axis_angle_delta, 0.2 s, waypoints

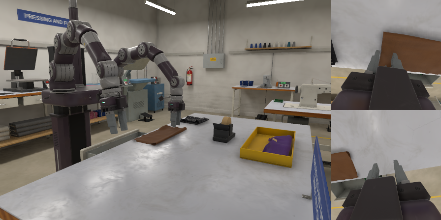R 564 -318 964, 20 0 -98, 0 -100 0, 44. L 565 121 891, -1 -5 -100, 0 -100 5, 36. Base. Camera 1147 -939 1195, -51 84 -19, 85 52 0

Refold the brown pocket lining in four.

right position: 0.0 0.0 0.0
left position: 0.0 0.0 -1.6; rotation: -0.09 -0.99 0.05 0.2
base: 0.0 0.0 0.0
